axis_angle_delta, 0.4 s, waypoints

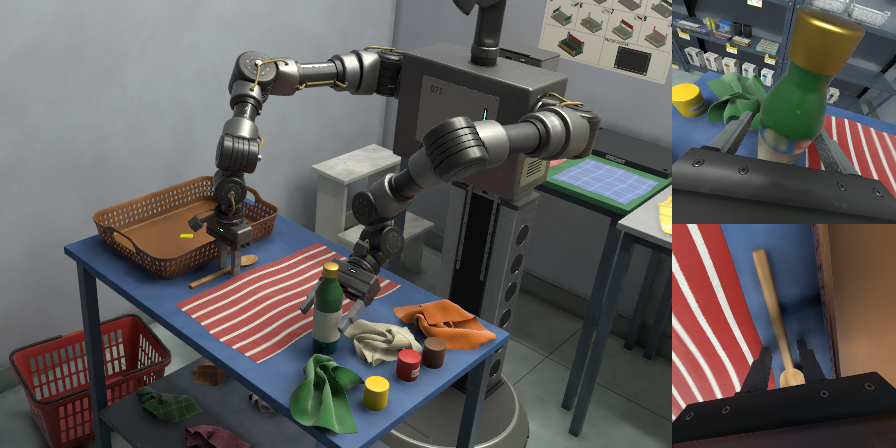R 604 -260 16, 1 0 -100, 0 -100 0, 36. L 656 94 83, 88 8 -46, 9 -100 0, 85. Base. Camera 1591 918 947, -67 -58 -47, -68 73 7

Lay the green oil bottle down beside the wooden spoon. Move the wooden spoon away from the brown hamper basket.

right position: 0.0 0.0 0.1; rotation: -0.82 -0.57 0.00 0.1; gripper: 0.0
left position: -0.1 0.0 0.1; rotation: -0.78 0.13 -0.61 0.2; gripper: 4.5
base: 0.0 0.0 0.0
